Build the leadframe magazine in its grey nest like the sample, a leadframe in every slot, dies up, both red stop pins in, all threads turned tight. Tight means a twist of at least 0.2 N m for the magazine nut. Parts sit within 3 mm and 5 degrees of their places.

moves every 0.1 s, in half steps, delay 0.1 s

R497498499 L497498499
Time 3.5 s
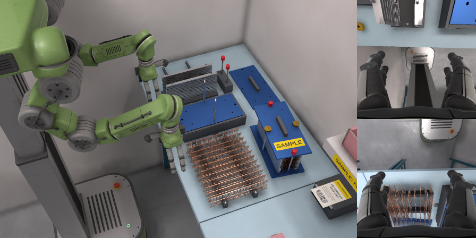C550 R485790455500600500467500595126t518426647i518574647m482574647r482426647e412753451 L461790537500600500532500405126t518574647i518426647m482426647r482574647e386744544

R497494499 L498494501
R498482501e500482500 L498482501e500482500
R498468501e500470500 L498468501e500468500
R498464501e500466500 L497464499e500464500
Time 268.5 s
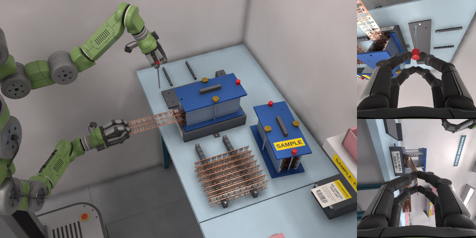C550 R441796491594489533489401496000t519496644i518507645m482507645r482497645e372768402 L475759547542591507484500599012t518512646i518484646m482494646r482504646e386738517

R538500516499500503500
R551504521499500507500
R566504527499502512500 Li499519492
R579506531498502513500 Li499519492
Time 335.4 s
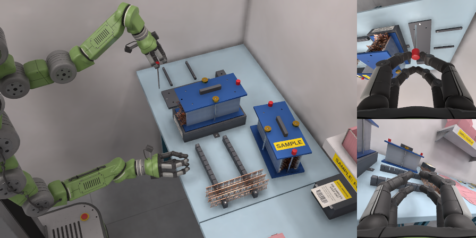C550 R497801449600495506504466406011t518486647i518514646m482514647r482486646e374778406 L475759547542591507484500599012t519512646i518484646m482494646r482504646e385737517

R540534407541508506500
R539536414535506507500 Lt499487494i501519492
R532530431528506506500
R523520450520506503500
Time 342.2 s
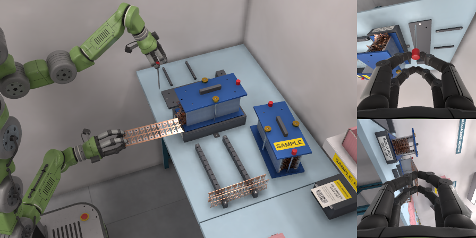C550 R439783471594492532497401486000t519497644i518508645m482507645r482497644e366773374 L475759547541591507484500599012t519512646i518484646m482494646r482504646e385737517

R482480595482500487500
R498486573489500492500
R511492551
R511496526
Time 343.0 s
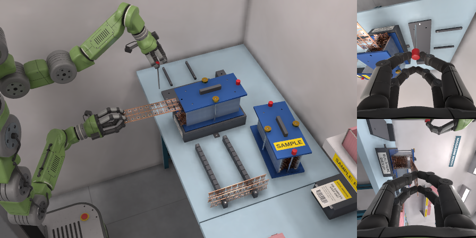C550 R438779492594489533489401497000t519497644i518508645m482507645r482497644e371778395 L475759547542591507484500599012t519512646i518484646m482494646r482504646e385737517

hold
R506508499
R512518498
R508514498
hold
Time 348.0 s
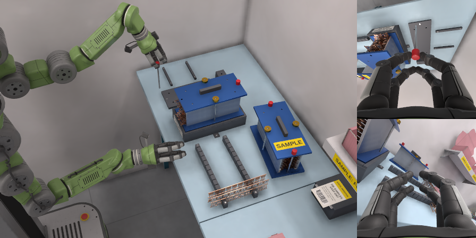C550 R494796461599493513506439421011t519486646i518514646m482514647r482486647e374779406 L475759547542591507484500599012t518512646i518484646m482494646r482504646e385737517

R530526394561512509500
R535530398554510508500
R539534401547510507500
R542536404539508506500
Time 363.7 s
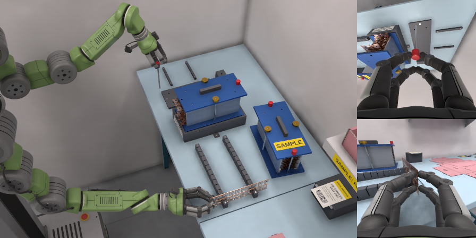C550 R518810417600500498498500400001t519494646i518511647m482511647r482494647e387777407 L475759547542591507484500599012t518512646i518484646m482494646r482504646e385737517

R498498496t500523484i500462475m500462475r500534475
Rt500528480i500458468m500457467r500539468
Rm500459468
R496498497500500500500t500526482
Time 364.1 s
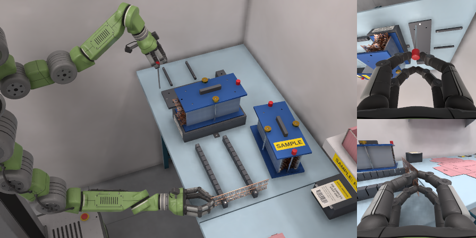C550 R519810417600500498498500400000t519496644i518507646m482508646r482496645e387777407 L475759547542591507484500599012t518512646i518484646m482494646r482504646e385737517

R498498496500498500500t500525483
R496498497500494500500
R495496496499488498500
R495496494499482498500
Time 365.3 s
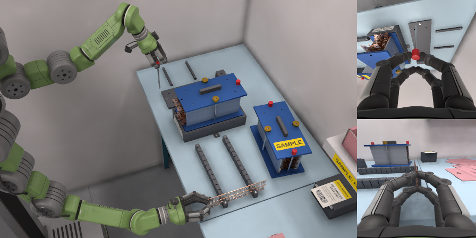C550 R516810415596501527527500404000t519496644i518507645m482507645r482496645e386777403 L475759547542591507484500599012t518512646i518484646m482494646r482504646e385737517

R482424496501498497500 Li499519492
R452430491496494497500 Li499519492
R421446491491490496500 Li499519492
R404464514477492490500 Li499519492
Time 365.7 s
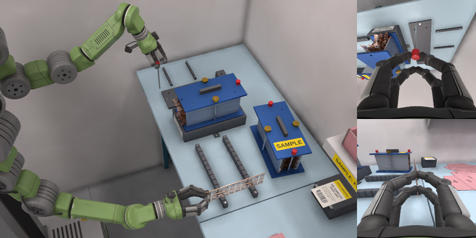C550 R512796414596501529529499404000t519496644i518506645m482507645r482496645e378775404 L475759547542591507484500599012t518512646i518484646m482494646r482504646e385737517

R402474546461496482500 Li498519492
R405482565450500478500 Li498519492
R408484570449500479500 Li498519492
R423488560457500482500 Li498519492
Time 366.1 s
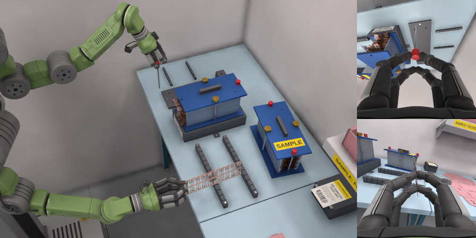C550 R492791421595500532530473409000t519496644i518506645m482507645r482496645e358773405 L475759547542591507484500599012t518512646i518484646m482494646r482504646e385737517

R438490546467500484500 Li498519492
R450490538472500485500 Li498519492
R455490535473500487500 Li498519492
R461492529477500490500 Li498519492
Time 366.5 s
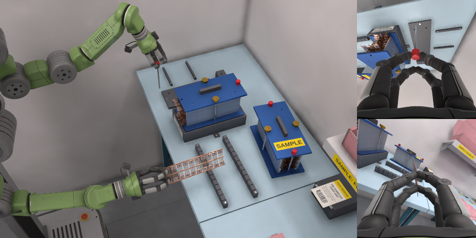C550 R479788432595498531525446420000t519496644i518506645m482507645r482496645e345773400 L475759547542591507484500599012t518512646i518484646m482494646r482504646e385737517

R467492524482500491500 Li498519492
R471494522485500492500 Li498519492
R471494522485500492500 Li498519492
R471494522485502492500 Lt501487494i498519492
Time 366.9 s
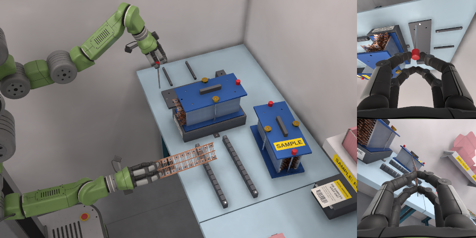C550 R472787437595497532522434429000t519496644i518506645m482507645r482496645e340773394 L475759547542591507484500599012t518512646i518484646m482494646r482504646e385737517

R471494522485502492500 Li498519492
R466496527480502492500 Li498519492
R453492536474502489500 Lt500487494i498519492
R442488544468502485500 Li498519492
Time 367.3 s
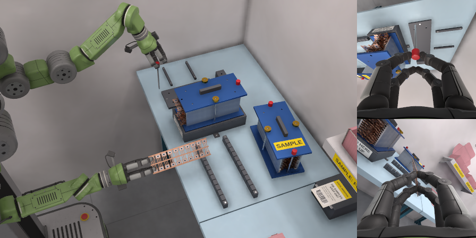C550 R466786442595496532518425437000t519496644i518506645m482507645r482496645e340770388 L475759547542591507484500599012t519512646i518484646m482494646r482504646e385737517

R430488552460502485500 Li498519492
R421486561454502481500 Li498519492
R418484572451502480500 Li498519492
R427478585456502480500 Li498519492
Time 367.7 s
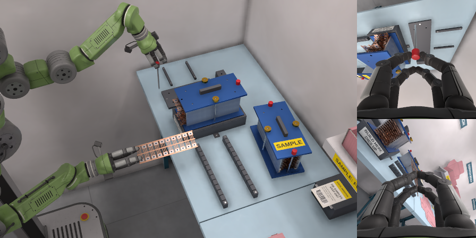C550 R452784453595495532509409459000t519496644i518506645m482507645r482496645e349767372 L475759547542591507484500599012t519512646i518484646m482494646r482504646e385737517

R440474597460502480500 Li498519492
R453468604467500481500 Li498519492
R464466604475500482500 Li498519492
R477470598481502485500e524530585 Li498519492e500498500
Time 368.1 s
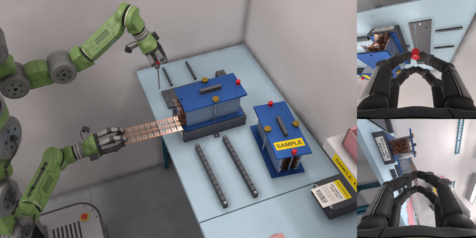C550 R438779474594491533495401488000t519496644i518507645m482507645r482496645e369773381 L475759547541591507484500599012t519512646i518484646m482494646r482504646e385737517

R490478584486502490500 Li498519492
R506486563493500495500 Li498519492
R511492539498498496500 Li498519492
R508498516 Li499519492
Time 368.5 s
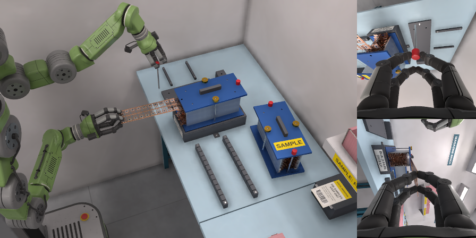C550 R437775489594488532489401497000t519496644i518507645m482507645r482496645e371776392 L475759548542591507484500599012t519512646i518484646m482494646r482504646e385737517

Rt500525483i500459468r500537471 Li499519492
Li499519492
Li499519492
hold
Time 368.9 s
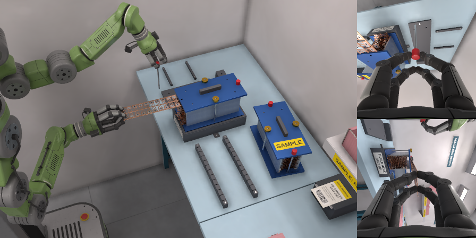C550 R438775491594488533488401497000t519496644i518506645m482507645r482496645e371776394 L475759547542591507484500599012t519512646i518484646m482494646r482504646e385737517

hold
R499506498
R499514498
R504516500
R510510502
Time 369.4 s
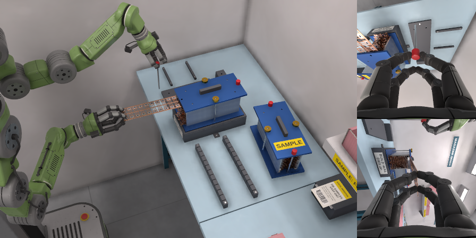C550 R438777491594488533488401497000t519496644i518506645m482507645r482496645e371776394 L475759547542591507484500599012t519512646i518484646m482494646r482504646e385737517

R507504501
R502500499
hold
R499498498
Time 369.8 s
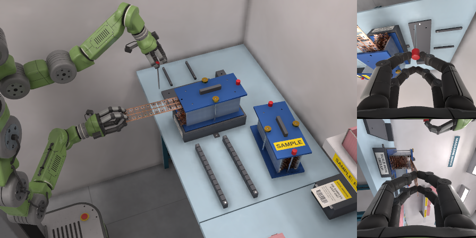C550 R440778492594488533488401497000t519496644i518506645m482507645r482496645e371777395 L475759547542591507484500599012t519512646i518484646m482494646r482504646e385737517

hold
R510500502
R521500505
R529500508500500500500
R534500509499500503500
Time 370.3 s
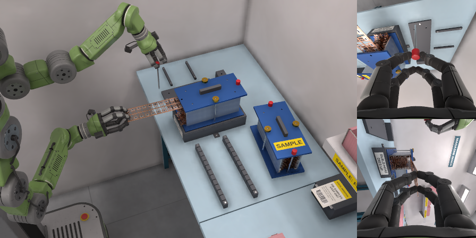C550 R442778493594488533488401497000t519496644i518506645m482507645r482496645e371777396 L475759547542591507484500599012t519512646i518484646m482494646r482504646e385737517

R547500516499500507500
R560502520499500512500
R574504525498500513500
R585506528498500513500
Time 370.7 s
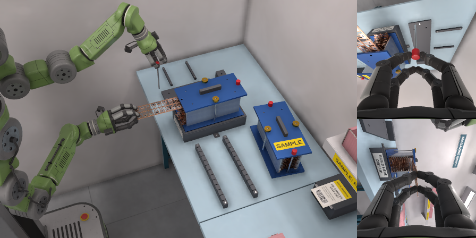C550 R452779496594492533493400498000t519496644i518506645m482507645r482496645e371777402 L475759547542591507484500599012t519512646i518484646m482494646r482504646e385737517

R592504529498500510500
R592502529
R590500530500500504500
R587500529
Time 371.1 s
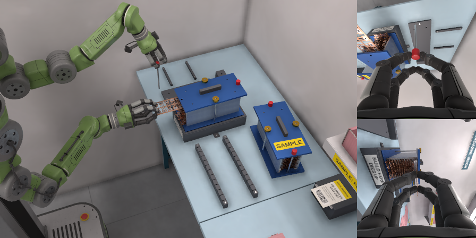C550 R471780502595498533498400499000t519496644i518506645m482507645r482496645e376776413 L475759548542591507484500599012t519512646i518484646m482494646r482504646e385737517

R573498523
R556500516
R529500508
hold
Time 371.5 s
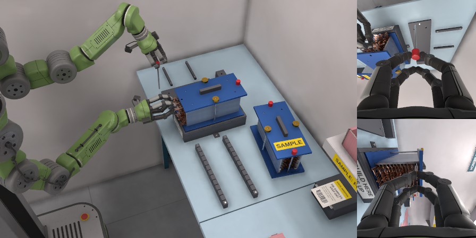C550 R487780508595499532500400498000t519496644i518506645m482507645r482496645e384774423 L475759548542591507484500599012t519512646i518484646m482494646r482504646e385737517

R499500498
hold
Rt500521487i500465475m500467478r500531479
Rt500508496i500485493m500486494r500513494
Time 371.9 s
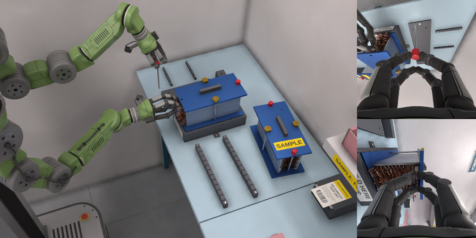C550 R488780508595499533500400499000t519496644i518506645m482507645r482496645e385773424 L475759547542591507484500599012t519512646i518484646m482494646r482504646e385737517

Rt500499500i500500501m500500501r500500501
Rt500499500i500501500m500501500r500499500
Rt500499499i500502499m500502499r500499499
Rt500499499i500502499m500502499r500499498
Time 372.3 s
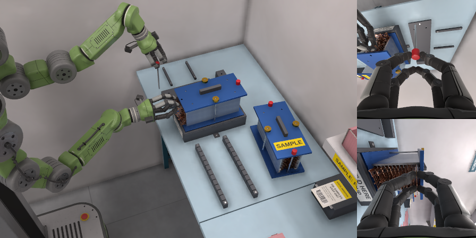C550 R488780508595500533500400499000t519494645i518508646m482508646r482494646e385773424 L475759548542591507484500599012t519512646i518484646m482494646r482504646e385737517

Rt500497499i500503499m500503499r500498499
Rt500497500i500503500
Rt500498500i500502500m500501500
Rt500498501i500502501m500501501r500496501
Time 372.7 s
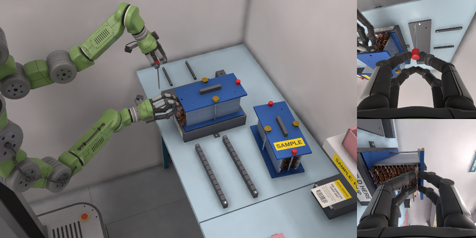C550 R488780508595500533500400499005t519490645i518511645m482511645r482492645e385773424 L475759548542591507484500599012t519512646i518484646m482494646r482504646e385737517

R495498496t500497501i500502501m500502501r500495501
R480498492t500497502m500502501
R464500487503500501500r500497501
R461502486520500508500t500498501m500501501
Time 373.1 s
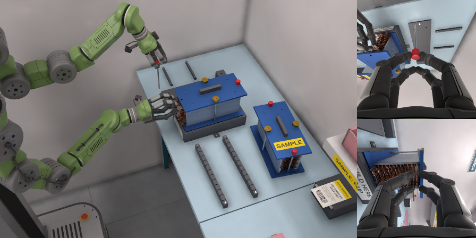C550 R486781508595500533500400499009t519487646i518513646m482513646r482487646e384774423 L475759548542591507484500599012t519512646i518484646m482494646r482504646e385737517

R471502488543500514500
R485504492560500520500r500499500
R494506497568500523500i500501500
R499506498573500523500
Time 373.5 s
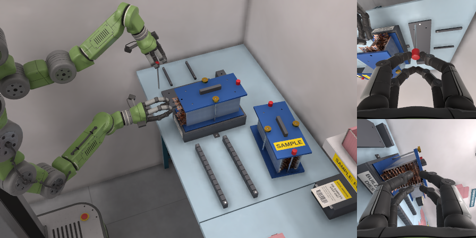C550 R481781506594500533512406467011t519486647i518513646m482514647r482486646e381775419 L474759547542591507484500599012t519512646i518484646m482494646r482504646e385737517

R502506499574500525500
R501506497574500525500
R501506497574500525500
R499506498574500525500
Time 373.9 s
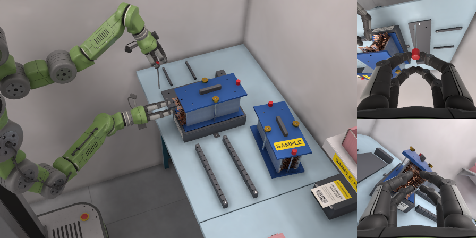C550 R481783506594500533526439425012t519486647i518514646m482514647r482486646e381776420 L475759548542591507484500599012t519512646i518484646m482494646r482504646e385737517

R499506498574500525500 Lt499487494i501519492
R499506498571500524500 Li501519492
R501506497568500523500 Li501519492
R501504497555502519500 Li501519492
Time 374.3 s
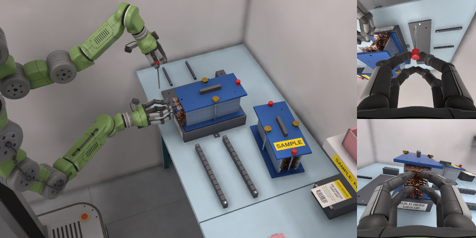C550 R481785506594500533533489406012t519486647i518514646m482514647r482486646e381777420 L475759548542591507484500599012t518512646i518484646m482494646r482504646e385737517

R499504498540502513500 Li501519492
R497500499523500509500 Li501519492
Li501519492
hold
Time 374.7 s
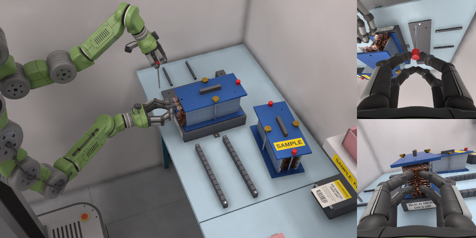C550 R482785506595500532532515407012t519486647i518514646m482514647r482486646e382777420 L475759548542591507484500599012t518512646i518484646m482494646r482504646e385737517

hold
R504500498501500497500
R508500498
R514500502
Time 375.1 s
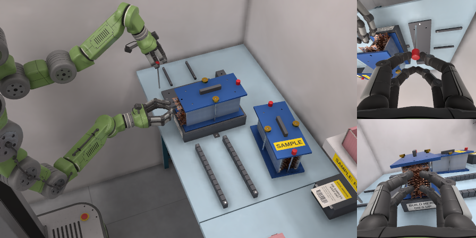C550 R482786506595500532532515407012t519486647i518514646m482514647r482486646e382777420 L475759547542591507484500599012t518512646i518484646m482494646r482504646e385737517

R518498504
R523498506
R526498507
R527498508
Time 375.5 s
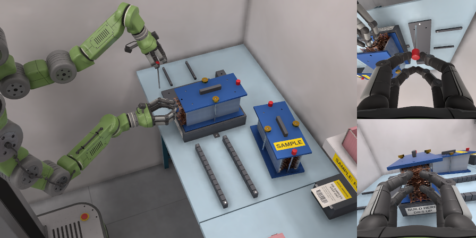C550 R487786507595499532532515407012t519486646i518514646m482514647r482486646e384776422 L475759548542591507484500599012t518512646i518484646m482494646r482504646e385737517

R526498507
R521498505
R513498504
R507498501
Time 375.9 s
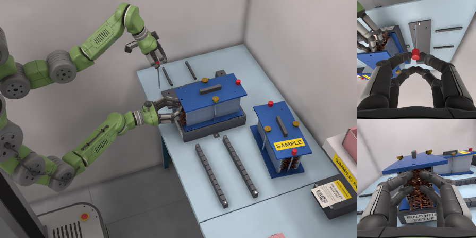C550 R492786509595499532532515407012t519486646i518514646m482514647r482486646e387775426 L475759548542591507484500599012t518512646i518484646m482494646r482504646e385737517

R501498497
R487498493
R475498491
R469500489
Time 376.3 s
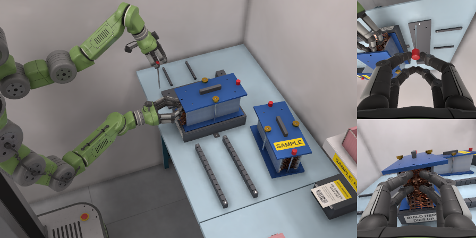C550 R491786508595499532532515407012t519486646i518514646m482514647r482486646e387775426 L475759548542591507484500599012t518512646i518484646m482494646r482504646e385737517

R472504490
R485516492
R499526498
R516522505
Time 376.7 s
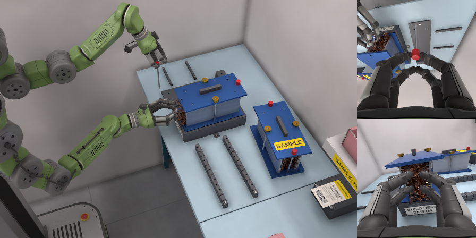C550 R487788507595499532532515407012t519486646i518514646m482514647r482486646e385776423 L474759547542591507484500599012t518512646i518484646m482494646r482504646e385737517

R530508509
R526500507
R515500503
R507498501
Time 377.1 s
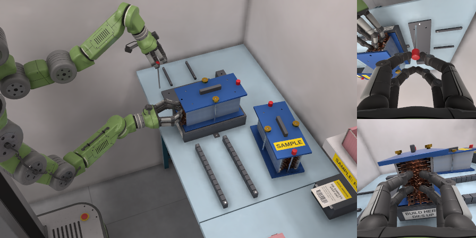C550 R492790509595499532532515407012t519486646i518514646m482514647r482486646e388775427 L475759548542591507484500599012t518512646i518484646m482494646r482504646e385737517

R501496497
R490496494
R482498491
R480502492
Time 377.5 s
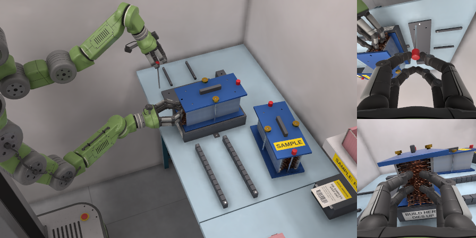C550 R491790509595499532532515407012t519486646i518514646m482514647r482486646e388775427 L475759548542591507484500599012t518512646i518484646m482494646r482504646e385737517

R481504494
R489516497
R498528496
R510520502
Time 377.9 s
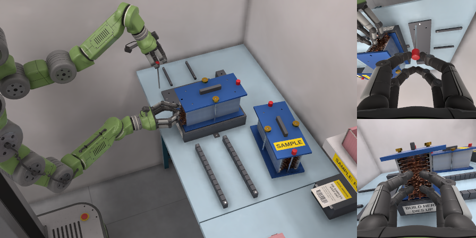C550 R488793508595499533532515407012t519486646i518514646m482514647r482486646e386775425 L475759547542591507484500599012t518512646i518484646m482494646r482504646e385737517

R516508505
R516498505
R512498501
R506498499
